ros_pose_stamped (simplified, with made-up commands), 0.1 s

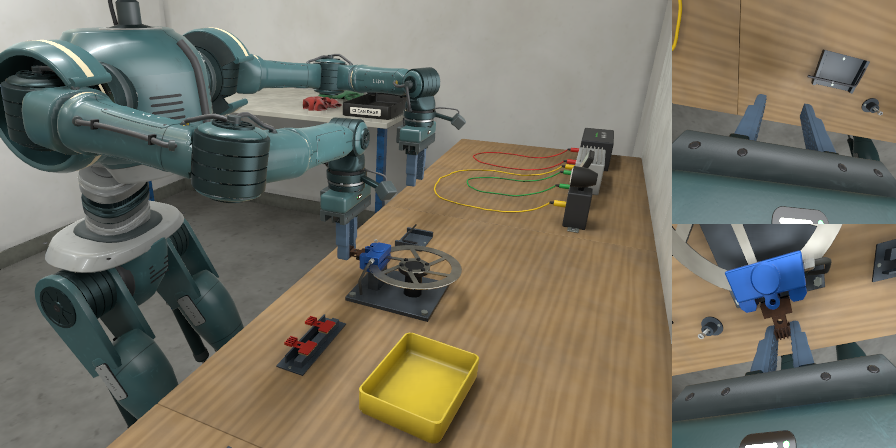R 409 28 64, 1 -1 -100, -15 -99 0, 17. L 475 335 115, -1 0 -100, -15 -99 0, 44. Base. Camera 658 -777 476, -29 87 -39, 95 32 0
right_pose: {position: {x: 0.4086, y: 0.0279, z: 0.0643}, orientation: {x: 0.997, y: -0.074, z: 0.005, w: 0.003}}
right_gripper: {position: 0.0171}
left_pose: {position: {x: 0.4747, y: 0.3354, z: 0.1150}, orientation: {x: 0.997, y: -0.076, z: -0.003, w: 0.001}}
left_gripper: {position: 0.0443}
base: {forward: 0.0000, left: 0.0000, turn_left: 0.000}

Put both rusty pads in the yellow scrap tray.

right_pose: {position: {x: 0.3934, y: 0.0090, z: 0.0773}, orientation: {x: 0.997, y: -0.074, z: 0.004, w: 0.003}}
right_gripper: {position: 0.0000}
left_pose: {position: {x: 0.4747, y: 0.3354, z: 0.1151}, orientation: {x: 0.997, y: -0.076, z: -0.003, w: 0.000}}
base: {forward: -0.0001, left: 0.0000, turn_left: 0.000}
